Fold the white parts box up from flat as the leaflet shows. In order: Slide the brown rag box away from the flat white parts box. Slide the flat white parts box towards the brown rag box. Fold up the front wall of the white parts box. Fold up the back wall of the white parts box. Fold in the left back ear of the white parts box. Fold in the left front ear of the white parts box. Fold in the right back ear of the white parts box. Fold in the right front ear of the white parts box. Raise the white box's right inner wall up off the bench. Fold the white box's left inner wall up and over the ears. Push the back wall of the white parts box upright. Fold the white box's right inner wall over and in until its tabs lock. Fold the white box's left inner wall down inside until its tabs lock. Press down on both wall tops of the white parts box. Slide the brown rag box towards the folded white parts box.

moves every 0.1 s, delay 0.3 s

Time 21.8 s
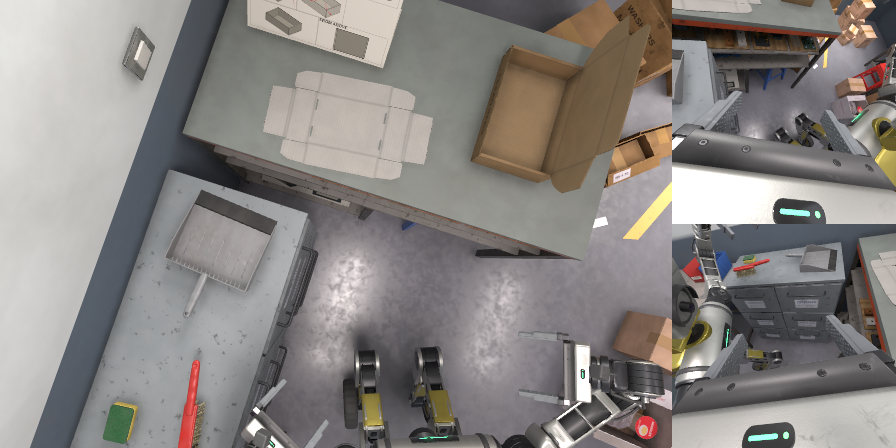C586 R599737190412547503503499600110e678772165 L486739170557566550574486434110e439759100

hold
R500498500 L500498500
R500494500e500493500 L500494500e500493500
R500487500e501487499 L500487500e499488501
R500481500e500481499 L500481500e499482501
R500477500e499478501 L500477500e501476499
R500472500e497475503 L500472500e503471497
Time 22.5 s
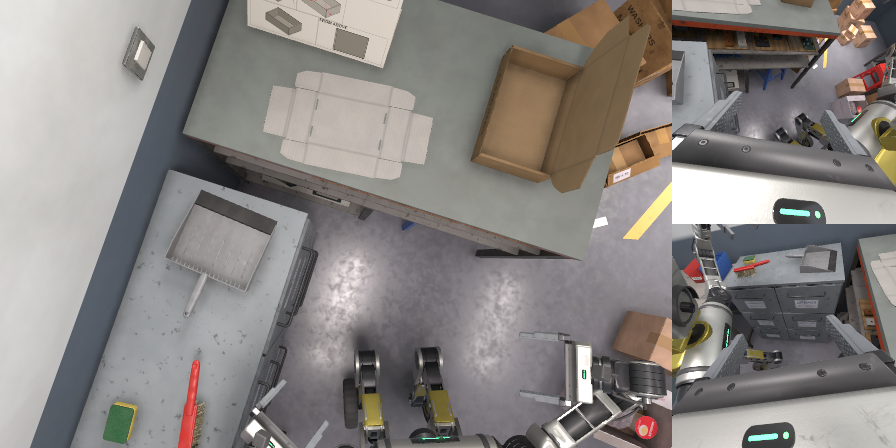C586 R599735190412547503503499600110e678771166 L486736170557566550574486434110e439758100

R500475500e498476502 L500475500e502474498
R500479500e500479500 L500479500e500479500
R500480500e501480499 L500480500e499481501
R500480500e501479499 L500480500e499480501
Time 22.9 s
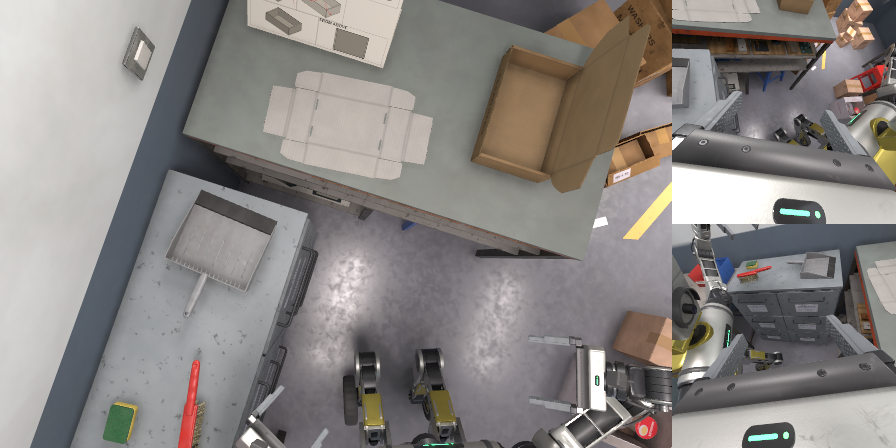C586 R600724190412547503503499600110e678762166 L486726170557566550574486434110e440747100

R500478500e500478500 L500478500e500478500
R500477500e500478500 L500477500e501477500
R500480500e500480500 L500480500e500480500
R500481500e501481500 L500481500e499482500
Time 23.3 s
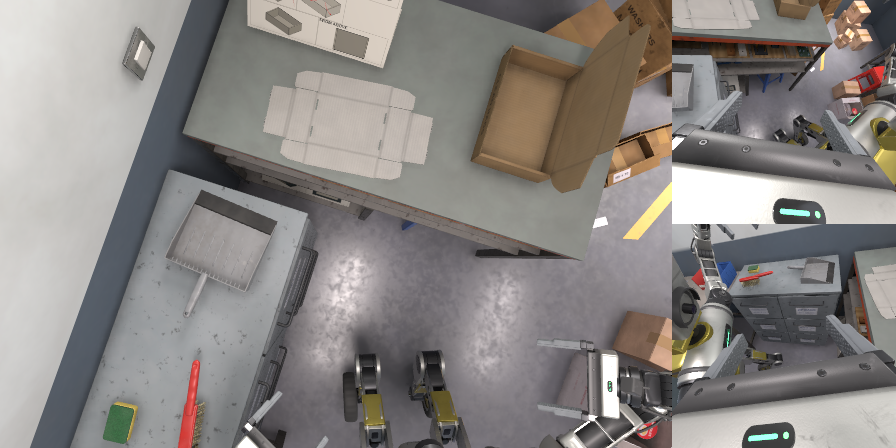C586 R600715190412547503503499600110e678752166 L486717170557566550574486434110e440738100

R500479500e500479500 L500479500e500479500
R500480500e500479500 L500480500e500480500
R500482500e501481499 L500482500e499482501
R500485500e503483497 L500485500e497486503
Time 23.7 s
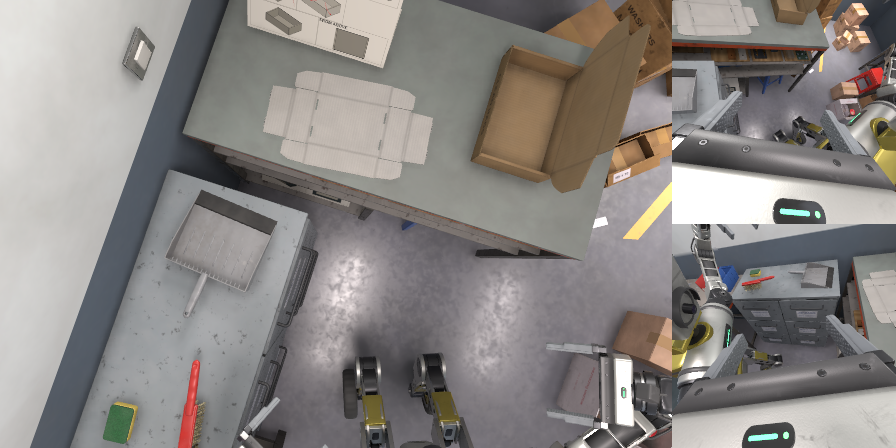C586 R600706190412547503503499600110e678743166 L486707170557566550574486434110e440729100

R500491500e502489497 L500491500e497492502
R500497500
hold
hold
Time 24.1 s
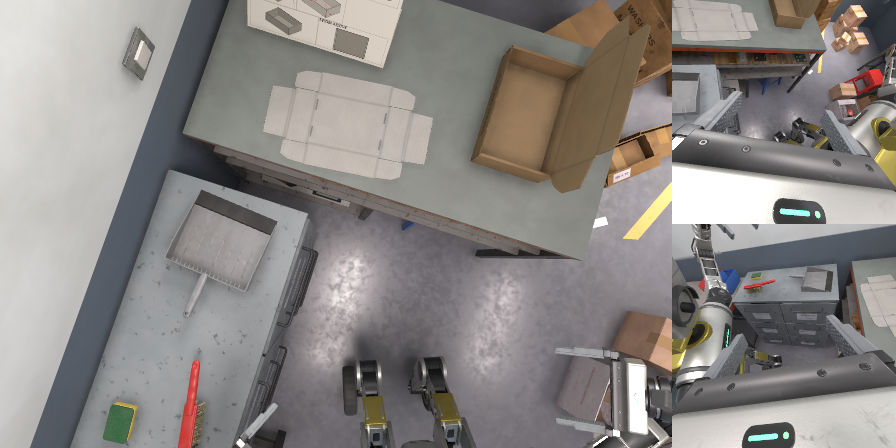C586 R600698190412547503503499600110e678734166 L486700170557566550574486434110e439721100

hold
hold
hold
L498501503
L495504507500500499500
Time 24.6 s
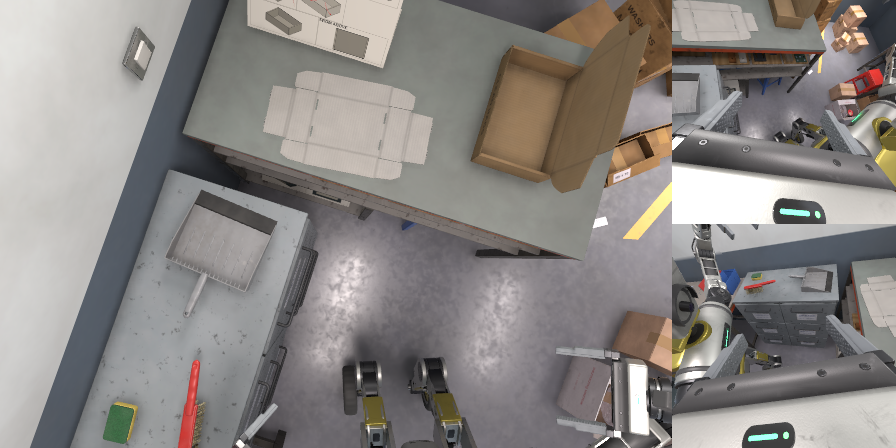C586 R600698190412547503503499600110e679734165 L486700170557566550574486434110e439720100

L491508512501499498500e497508504
L487511517501499498500e497509504
L485516522501499498500e496511506
L483522527500498498500e495514508
L481527530500498498500e495515510
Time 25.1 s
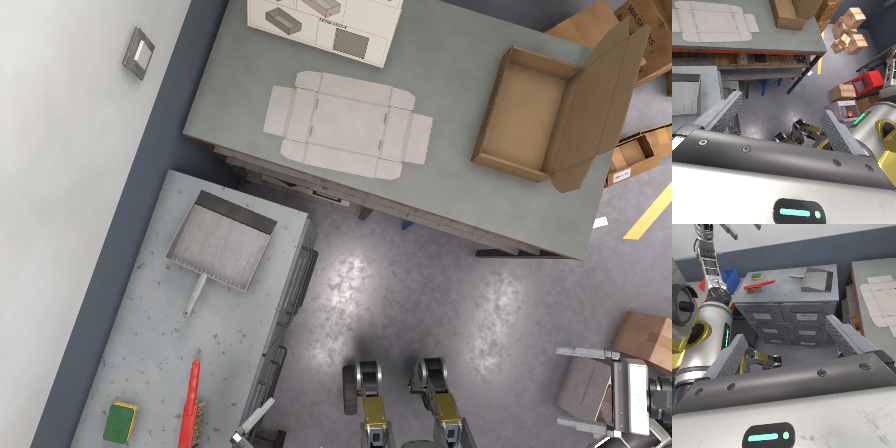C586 R600698190412547503503499600110e679734165 L483702173557564551574485435110e438722101

L482532533e495517512
L484538535e495519516
L487543537500500501500e496518517
L490547537499501503500e497517518
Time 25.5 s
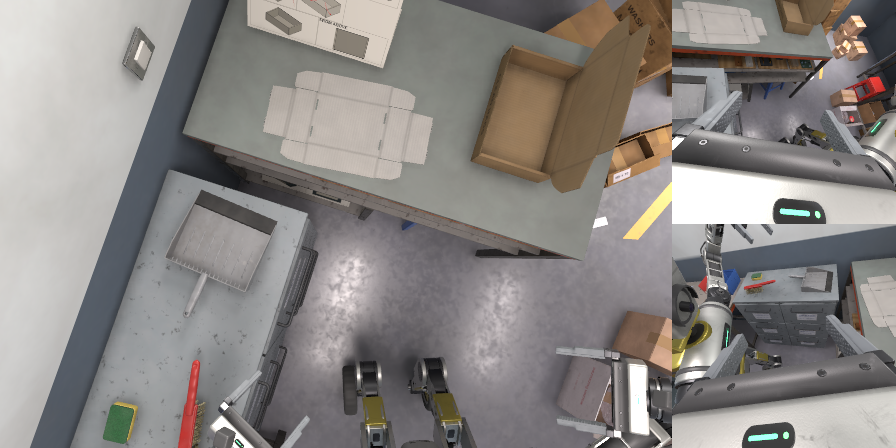C586 R600698190412547503503499600110e678733165 L476711184558562552575483436110e436728105

L495550535499503504500e497515520
L499552533499504505500e499515520
L503552530499504507500e500515520
Re500499499 L506552526499505508500e501513520
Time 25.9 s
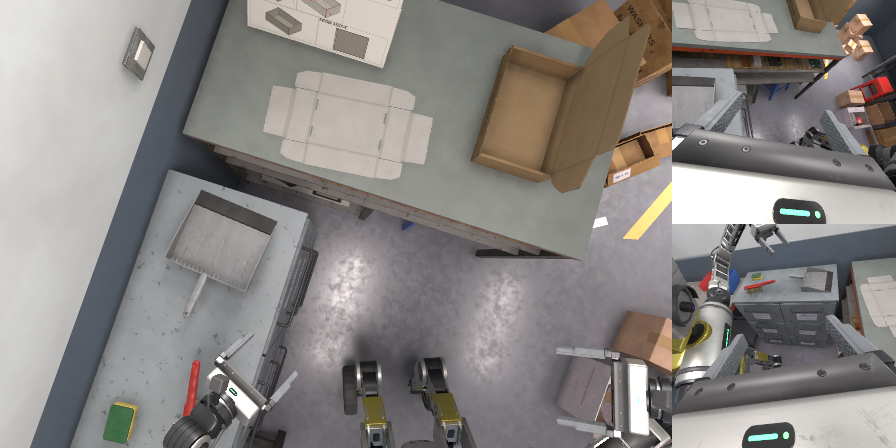C586 R600698190412547503503499600110e678734165 L470729200558563551575484435110e434736113

Re499500500 L508549523499506508500e502510519
Re499500501 L509544519499507508500e502508518
L510539515500507508500e502507517
L509535512500506507500e502506515
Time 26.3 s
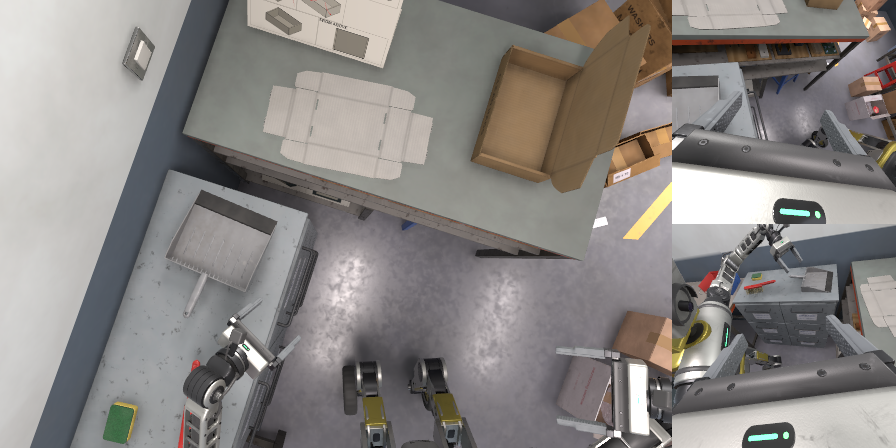C586 R600698190412547503503499600110e679733165 L471752213555569546571489430110e434742122

L507528509500505506500e502504512
L506521506500504505500e502502509
L504514504500503504500e501501505
L503508502
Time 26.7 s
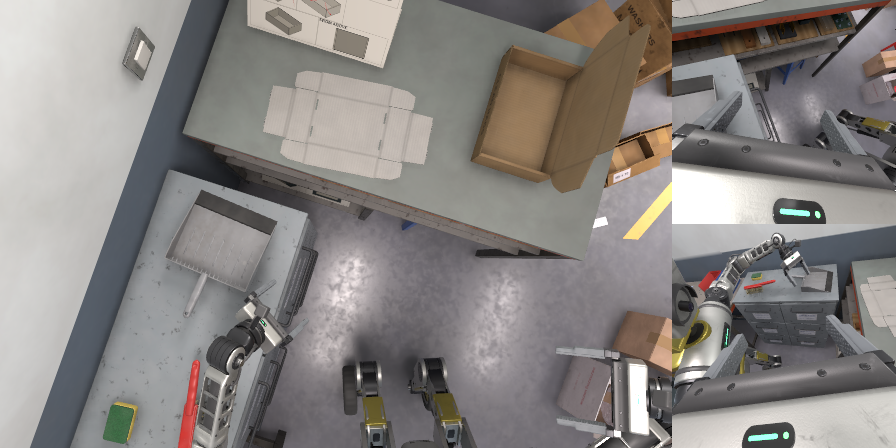C586 R600698190412547503503499600110e678734166 L475770220552576540564497423110e435745129

hold
hold
hold
B504500499
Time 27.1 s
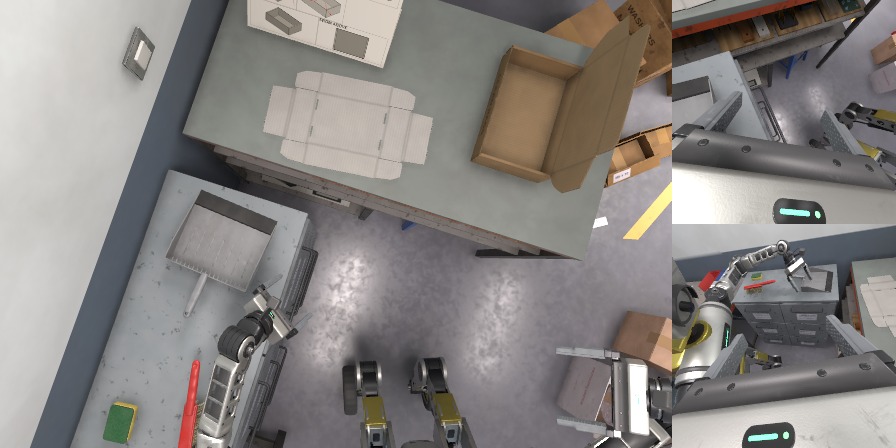C586 R600698190412547503503499600110e678734166 L477777222549579537560500420110e436746132

B512500497
B523500494
B534500491
L500501501 B544499488
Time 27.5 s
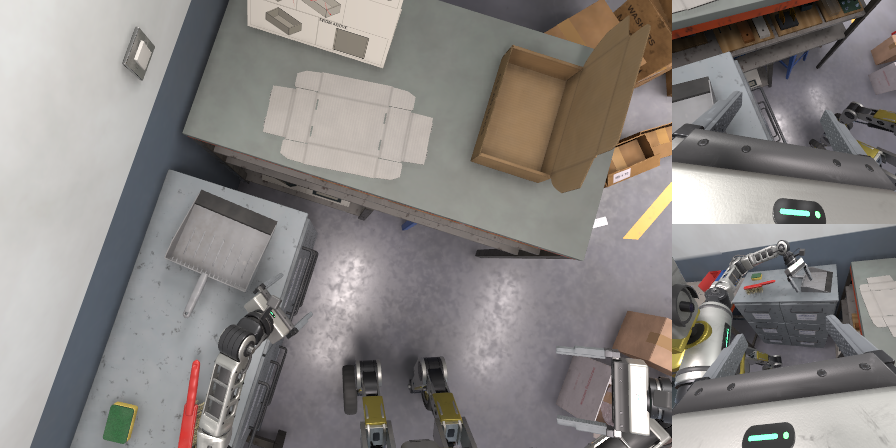C586 R600698190412547503503499600110e678734166 L478776223549579538560500420110e436746133

B552499486
B559499484
B563499483
B565499482
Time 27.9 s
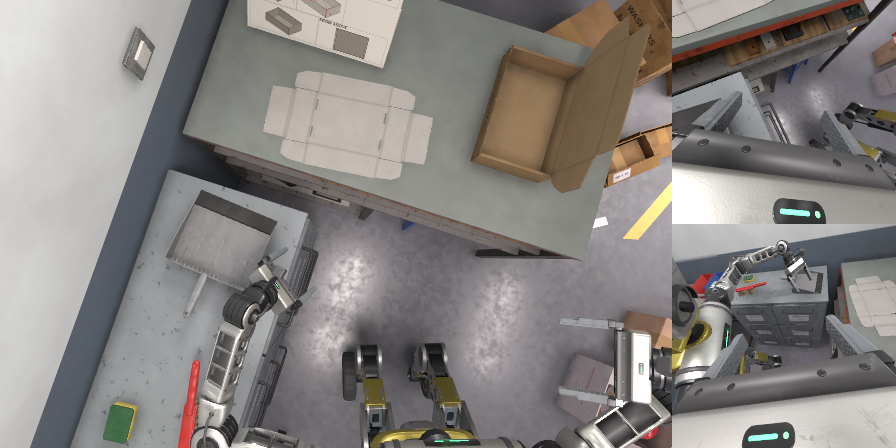C586 R602698205412547506506499600110e679734177 L481777242550579536558500419110e436746150

B566499482
L500500500 B565499482
B561499483
B556499485
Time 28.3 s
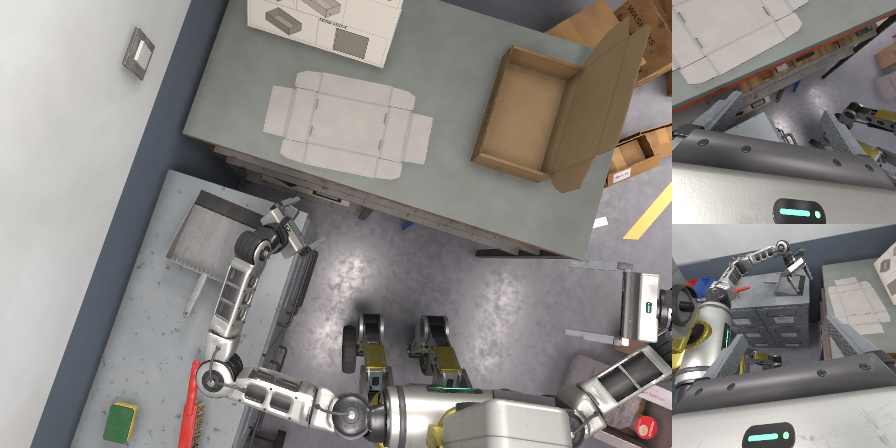C586 R607698231412547510511499599110e683734198 L488777274552579533554500416110e438746183

B549499487
B541500489
B532500491
B521500494
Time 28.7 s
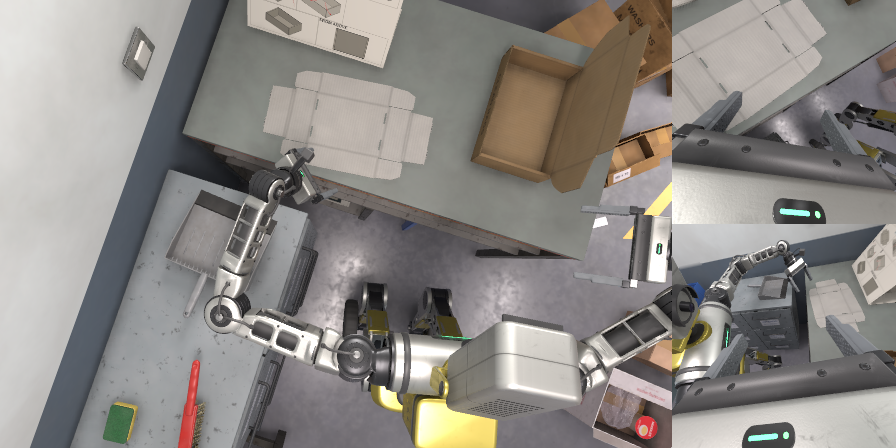C586 R613698255413547514516499599110e687734219 L496777304554579530549500413110e442746217

B510500497
hold
hold
hold
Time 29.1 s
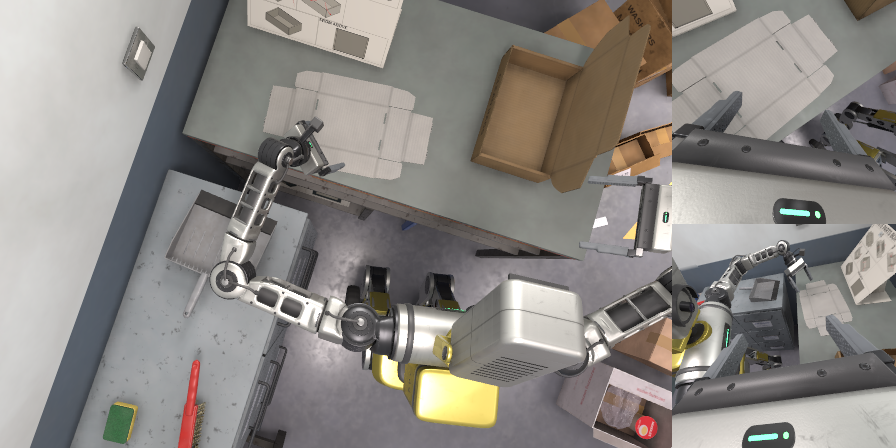C586 R616698267413547516518500598110e690734230 L500777318554579529547500412110e445746235

hold
R499509507499505500497
R498518514498511499492
R497525520498515498500
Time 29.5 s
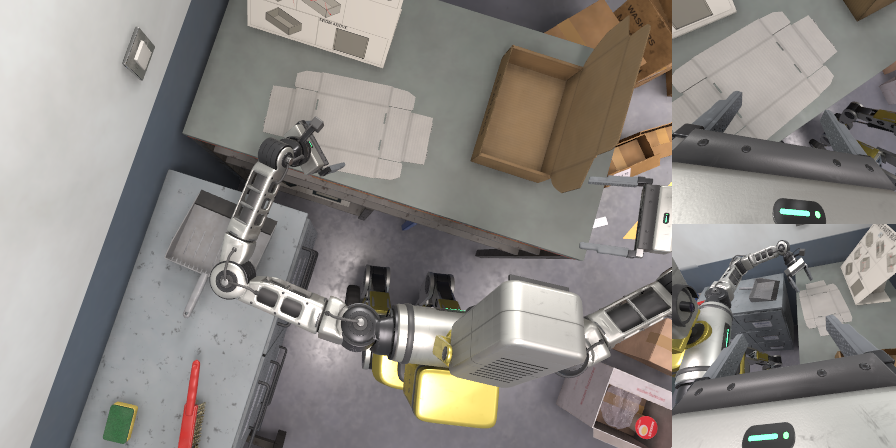C586 R616698266413547516518499598110e690734230 L500777318554579529547500412110e445746235

R497528523498518498495
R497530524497519499500
R497531524497519499495
R497531524497519498500
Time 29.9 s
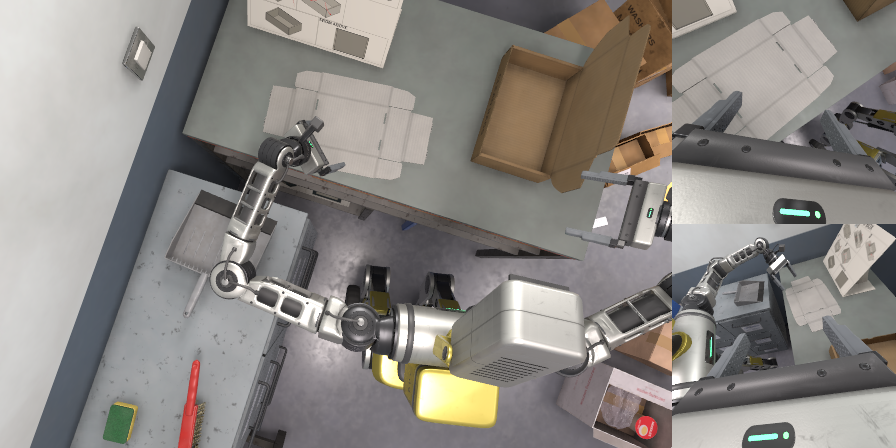C586 R615706273418549530535501594097e691736227 L500777318554579529547500412110e445746236

R496531524497519498494
R496530524498519499500
R497530524498518499495
R497530524497518498500
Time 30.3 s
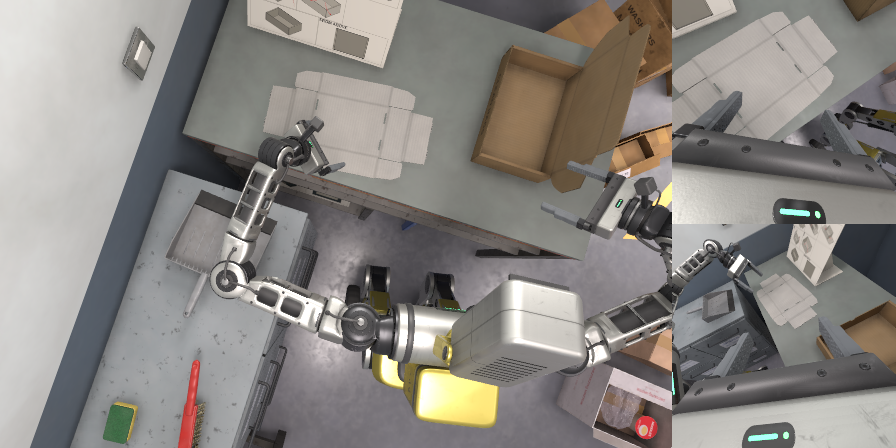C586 R613720284431553550560504580086e693738223 L500777318554579529547500412110e445746236

R496531525497519498495
R496531525497519498500
R497531524497519499495
R497530524497520499500
